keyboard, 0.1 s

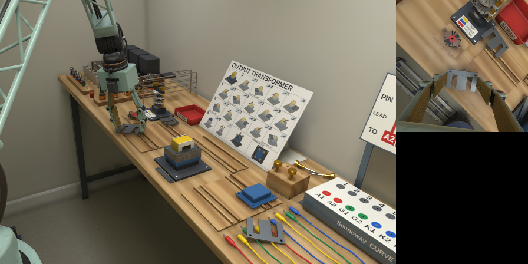R -241 602 1242, 15 98 10, 95 -11 -30, 95. Camera 639, 2 45 89, 100 -5 0

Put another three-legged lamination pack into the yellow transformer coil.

> d7 r11 s7 q2 x6
